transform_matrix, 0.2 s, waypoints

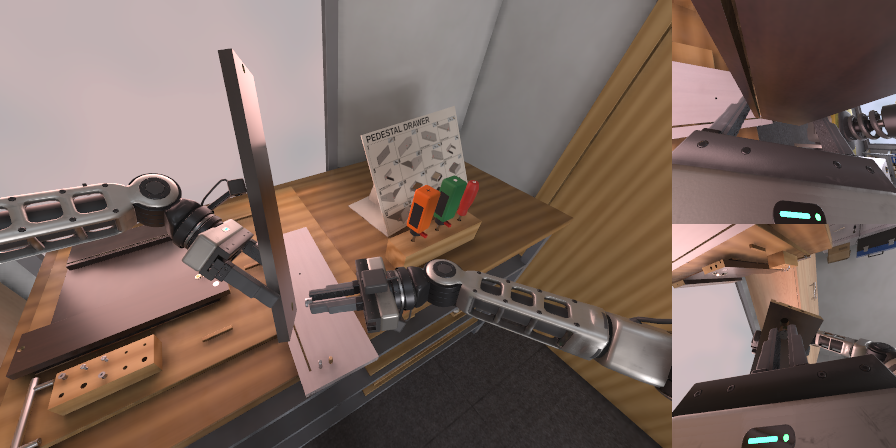R 360 -1 167, 0 99 -10, -100 -1 -4, 12. L 373 61 210, -36 -76 -54, -86 5 50, 87. Base. Camera 124 -8 542, 75 -8 -66, -10 -99 0
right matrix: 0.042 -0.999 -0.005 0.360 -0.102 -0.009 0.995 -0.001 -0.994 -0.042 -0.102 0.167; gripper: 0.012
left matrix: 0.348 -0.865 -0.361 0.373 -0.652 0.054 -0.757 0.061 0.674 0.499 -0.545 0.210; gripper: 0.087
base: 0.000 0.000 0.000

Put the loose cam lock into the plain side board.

right matrix: 0.043 -0.999 -0.005 0.360 -0.102 -0.009 0.995 0.006 -0.994 -0.042 -0.102 0.166; gripper: 0.000
left matrix: 0.344 -0.868 -0.358 0.373 -0.651 0.054 -0.757 0.062 0.677 0.494 -0.546 0.211; gripper: 0.066
